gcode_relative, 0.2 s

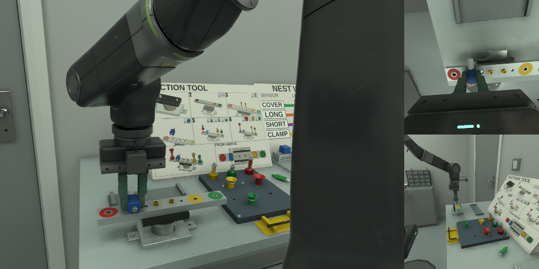R 480 129 84, 0 0 -100, 2 -100 0, 21. Base. Camera 18 194 364, 88 -38 -29, -37 -92 7

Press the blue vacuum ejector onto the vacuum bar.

G91 G1 X-0.1 Y0.0 Z0.0 A-0.1 B-0.3 C0.0 S35.8
